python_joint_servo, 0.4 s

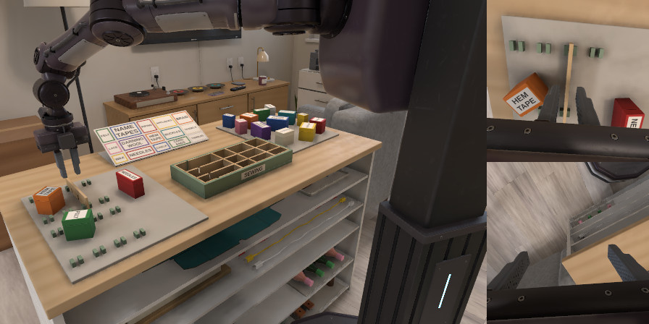R joints 91 80 -98 112 -84 -2 123, 393 -378 168, -1 0 -100, 0 100 0, 110. L joints 84 69 -115 42 -66 21 -88, 403 680 85, 0 0 -100, 41 -91 0, 22. Torso joints 767. Base. Camera -489 490 467, 87 -28 -41, -31 -95 0
right.servo_j([1.596, 1.391, -1.717, 1.958, -1.458, -0.042, 2.138])
right.gripper.move(0.110)
left.servo_j([1.458, 1.210, -2.009, 0.730, -1.154, 0.368, -1.537])
left.gripper.move(0.022)
torso.move(0.767)
base.move(0.000, 0.000, 0.000)

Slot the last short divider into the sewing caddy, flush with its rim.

right.servo_j([1.595, 1.390, -1.717, 1.956, -1.458, -0.042, 2.138])
left.servo_j([1.325, 1.165, -1.994, 0.686, -1.047, 0.418, -1.480])
